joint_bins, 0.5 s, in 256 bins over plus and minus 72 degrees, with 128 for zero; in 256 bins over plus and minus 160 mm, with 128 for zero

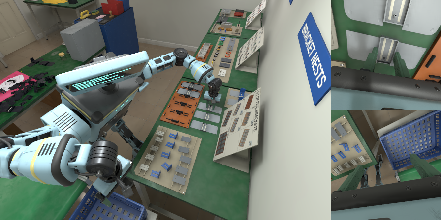R joints 4 136 41 99 130 -89 35, 469 -312 311, 0 0 -100, 0 -100 0, 110. L joints 132 68 -119 85 -84 73 -66, 513 506 11, 1 1 -100, -99 -16 -1, 37. Torso joints 365. Base. Camera 729 -397 923, -39 56 -73, 84 54 -3

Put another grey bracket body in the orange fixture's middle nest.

128 128 128 128 128 128 128 255 133 133 130 135 127 135 130 72 128 128 128 128
